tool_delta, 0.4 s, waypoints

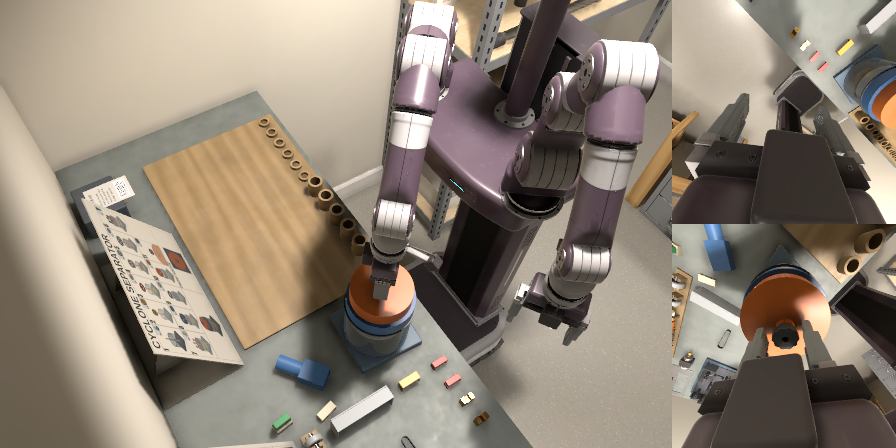R 110 1067 592, 0 100 0, 20 0 98, 50. L 384 992 464, 0 100 -1, -90 0 44, 94. Base. Camera 1313, 1 82 57, 100 -1 0

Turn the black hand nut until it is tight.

R500499501500500403500 L500500500500500500500 B500500500
